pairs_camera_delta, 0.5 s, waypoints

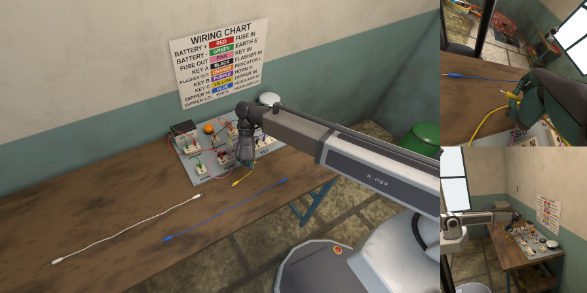R 124 72 917, 11 61 79, -12 79 -60, 0, tips 18 37 104, 20 58 104, 7 32 70, -8 29 64, -17 31 56. Base. Camera 841, -3 -65 -76

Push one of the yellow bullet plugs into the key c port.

position x=+39 y=-101 z=-79 rotation rx=+4.0 ry=-10.6 rz=+23.0 thumb thumb_x=+2 thumb_y=+10 thumb_z=-6 index index_x=+2 index_y=-10 index_z=-6 middle middle_x=+0 middle_y=+0 middle_z=+0 ring ring_x=-1 ring_y=+0 ring_z=+0 little little_x=+0 little_y=+0 little_z=+1 | base forward=+0 left=+0 turn_left=+0.0
